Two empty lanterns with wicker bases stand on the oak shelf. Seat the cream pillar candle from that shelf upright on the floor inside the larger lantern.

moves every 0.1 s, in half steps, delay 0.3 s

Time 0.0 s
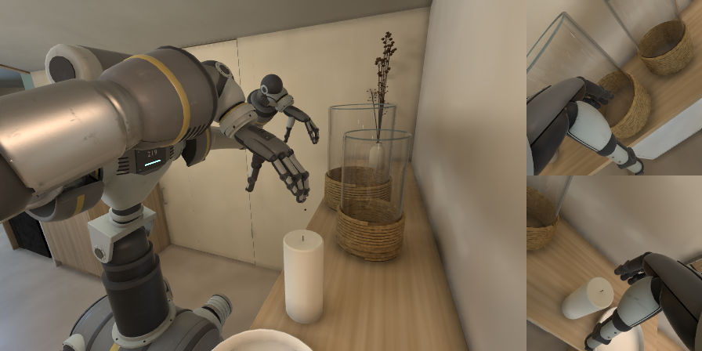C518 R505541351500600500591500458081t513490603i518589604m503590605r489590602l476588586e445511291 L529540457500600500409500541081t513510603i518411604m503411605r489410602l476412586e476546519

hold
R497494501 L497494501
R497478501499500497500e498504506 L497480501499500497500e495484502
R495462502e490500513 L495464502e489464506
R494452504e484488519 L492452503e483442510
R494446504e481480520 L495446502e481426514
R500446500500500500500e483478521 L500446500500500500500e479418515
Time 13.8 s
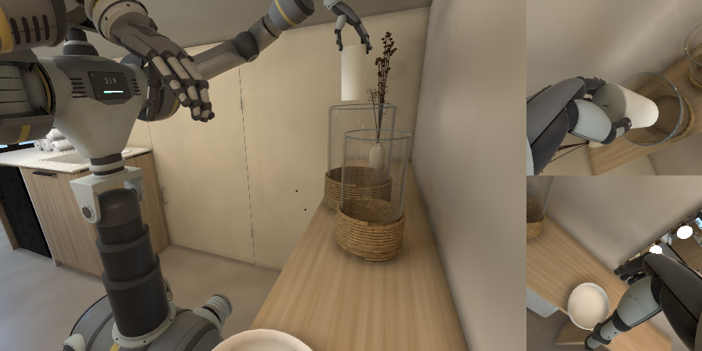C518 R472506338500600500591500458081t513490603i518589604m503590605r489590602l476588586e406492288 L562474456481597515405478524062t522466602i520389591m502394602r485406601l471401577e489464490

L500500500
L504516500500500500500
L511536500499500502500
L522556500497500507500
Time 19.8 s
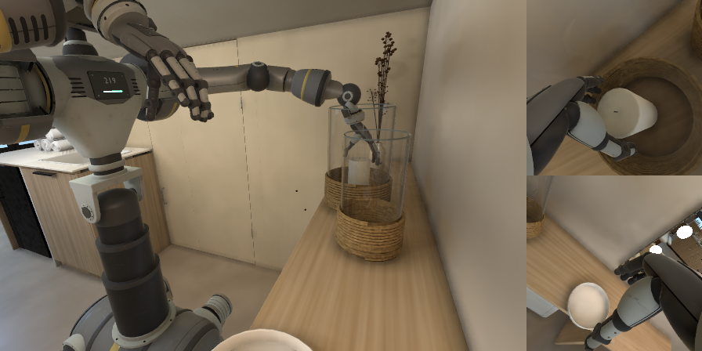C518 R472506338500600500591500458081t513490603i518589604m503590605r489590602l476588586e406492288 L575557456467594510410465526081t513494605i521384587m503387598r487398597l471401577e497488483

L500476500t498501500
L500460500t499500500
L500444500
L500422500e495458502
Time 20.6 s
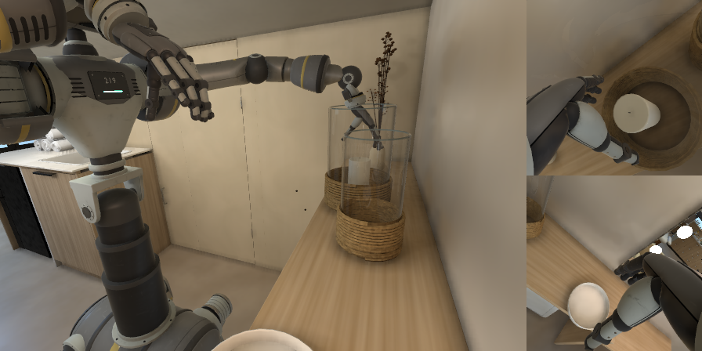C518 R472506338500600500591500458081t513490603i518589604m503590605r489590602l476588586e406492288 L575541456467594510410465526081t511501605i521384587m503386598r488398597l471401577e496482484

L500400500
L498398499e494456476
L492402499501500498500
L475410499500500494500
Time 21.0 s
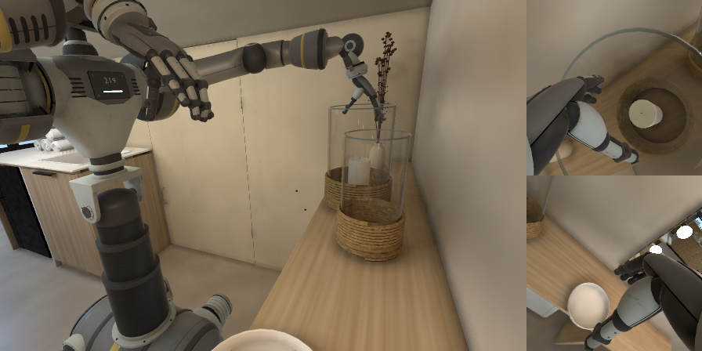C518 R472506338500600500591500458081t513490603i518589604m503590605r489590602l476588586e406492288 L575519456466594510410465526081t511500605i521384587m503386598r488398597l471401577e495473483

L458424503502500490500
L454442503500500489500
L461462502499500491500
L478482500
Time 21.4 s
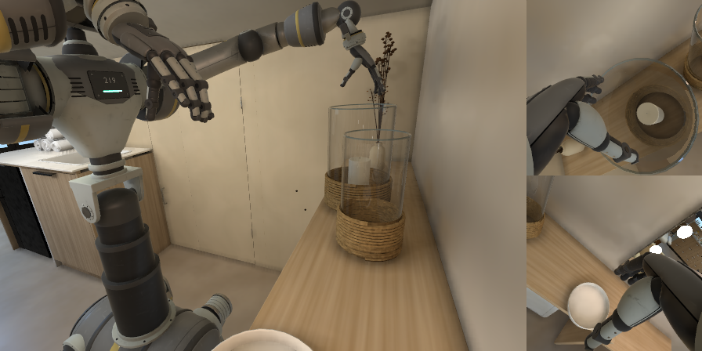C518 R472506338500600500591500458081t513490603i518589604m503590605r489590602l476588586e406492288 L571499456469595510409468526081t511500605i521384587m503386598r488398597l471401577e492464482

L494494500
hold
hold
hold
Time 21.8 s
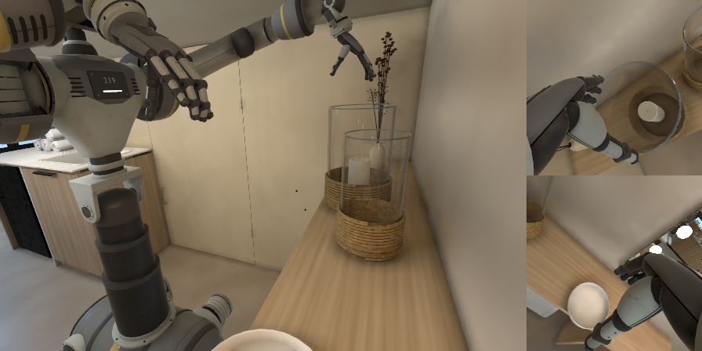C518 R471506338500600500591500458081t513490603i518589604m503590605r489590602l476588586e406492288 L565492456475596510407473526081t511500605i521384587m503386598r488398597l471401577e486460492

hold
hold
hold
hold
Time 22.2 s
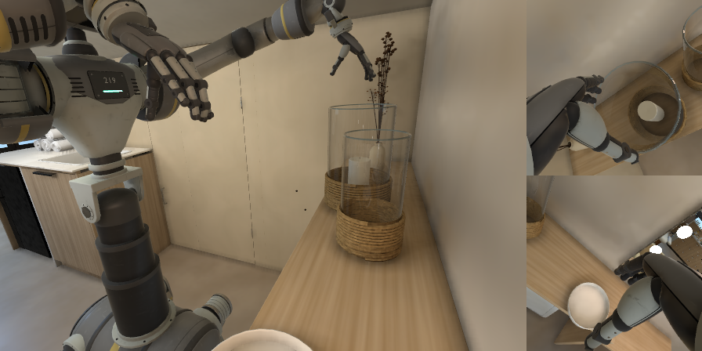C518 R471506338500600500591500458081t513490603i518589604m503590605r489590602l476588586e406492288 L565492457474596510407473526081t511500605i521384587m503386598r488398597l471401577e486460492

hold
hold
hold
hold
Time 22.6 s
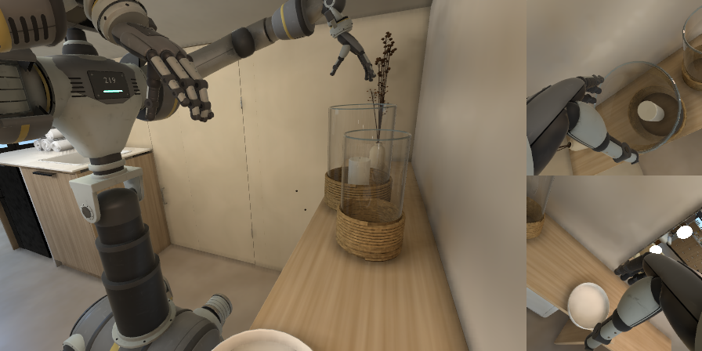C518 R471506338500600500591500458081t513490603i518589604m503590605r489590602l476588586e406492288 L565492457474596510407473526081t511500605i521384587m503386598r488398597l471401577e486460492

hold
hold
hold
hold
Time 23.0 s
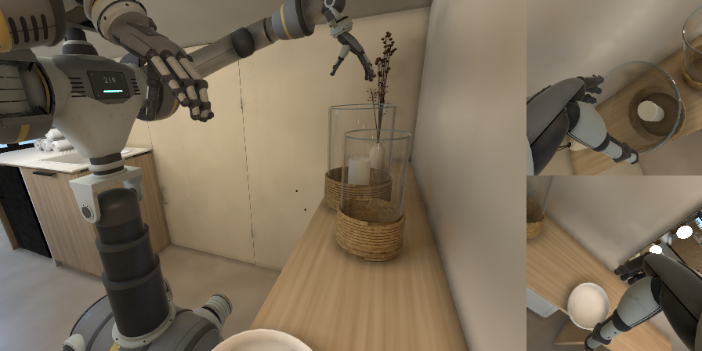C518 R472506338500600500591500458081t513490603i518589604m503590605r489590602l476588586e406492288 L565492457474596510407473526081t511500605i521384587m503386598r488398597l471401577e486460492

done
